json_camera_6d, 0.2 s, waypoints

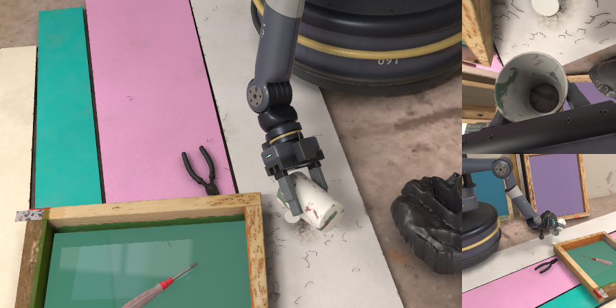R 148 93 1217, 34 93 -16, 77 -17 62, 67. Camera 1116, -7 -65 -76
{"arm": {"position": [0.148, 0.093, 1.217], "rotation": [-0.546, 0.333, 0.769, 0.768, -0.168, 0.618], "gripper": 0.067}}

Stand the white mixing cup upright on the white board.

{"arm": {"position": [0.135, 0.062, 1.228], "rotation": [-0.667, 0.313, 0.677, 0.660, -0.175, 0.731], "gripper": 0.060}}
